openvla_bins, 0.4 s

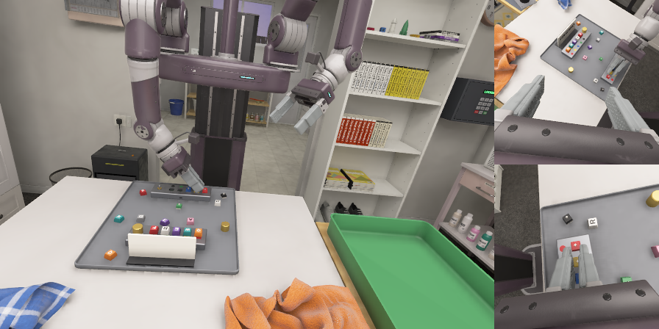R -149 65 796, 54 76 37, 7 39 -92, 13. L 101 -107 659, -68 73 -6, -49 -39 78, 94. Base. Camera 433, 13 -91 -39

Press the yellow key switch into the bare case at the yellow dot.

129 124 126 128 128 128 77 128 128 128 128 128 128 255 128 128 128
